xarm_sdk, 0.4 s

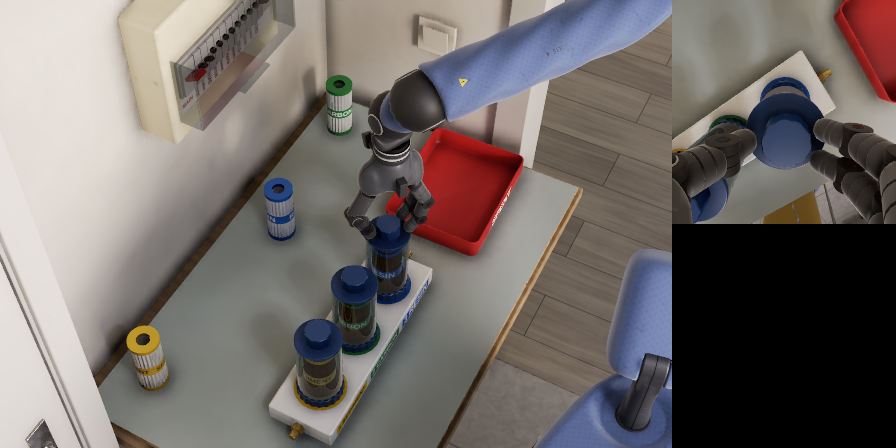R 629 -34 1084, 1 0 -100, -16 -99 0, 47, tips 0 -35 176, 15 35 178, -15 35 178. Camera -287 648 2472, 54 -34 -77, -55 -84 -1
arm.set_servo_cartesian([628.7, -34.0, 1084.4, -179.9, -0.5, -9.3])
arm.set_gripper_position(265)
arm.move_thumb(0.0, -35.2, 176.5)
arm.move_index(15.2, 34.7, 177.8)
arm.move_middle(-15.2, 34.7, 178.2)

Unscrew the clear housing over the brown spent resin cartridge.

arm.set_servo_cartesian([630.5, -36.0, 1084.3, -179.8, -0.4, -55.1])
arm.set_gripper_position(266)
arm.move_thumb(0.0, -35.0, 176.6)
arm.move_index(15.2, 34.9, 177.6)
arm.move_middle(-15.2, 34.9, 177.8)
